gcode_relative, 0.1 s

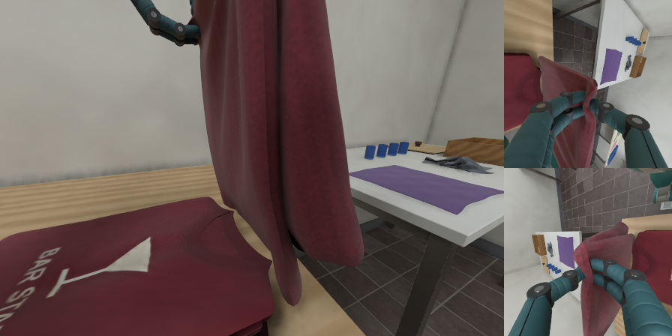R 335 -92 375, -5 -70 -71, 0 71 -70, 3, tips 0 -10 143, 12 10 145, -12 10 145. L 529 -106 364, -7 -71 -70, 3 -70 71, 3, tips 0 10 143, 12 -10 145, -12 -9 144. Base. Head -26 17. Camera 190 -41 237, 86 -42 -30, -43 -90 0

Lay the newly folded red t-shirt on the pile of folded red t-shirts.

T1 G91 G1 X-0.1 Y5.8 Z-1.9 A0.0 B0.0 C-0.2 S0.0
T2 G91 G1 X0.1 Y5.9 Z-2.3 A-0.1 B-0.2 C-0.2 S0.0
